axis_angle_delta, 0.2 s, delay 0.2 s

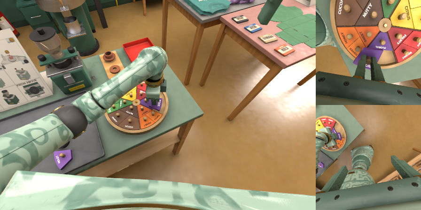R 362 -198 1285, 0 0 -100, 0 -100 0, 110. L 457 45 891, 0 0 -100, 100 3 0, 13. Base. Camera 122 5 1397, 53 4 -85, 8 -100 0

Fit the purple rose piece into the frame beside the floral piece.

right position: 0.0 0.1 0.0
left position: 1.0 -1.4 -2.9; rotation: -0.42 -0.19 -0.89 1.5; gripper: 0.0
base: 0.0 0.0 0.0
